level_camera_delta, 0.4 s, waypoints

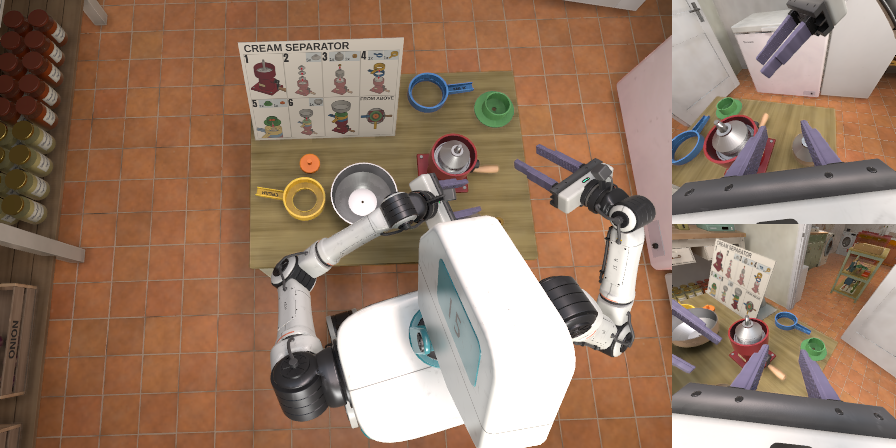R 458 1009 396, -46 57 68, 83 0 56, 56. L 316 1053 313, 74 61 29, 36 0 -93, 62. Base. Camera 1979, 0 97 23, 100 0 0

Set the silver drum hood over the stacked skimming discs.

R500501501500500500500 L524554454500513498500 B500500500
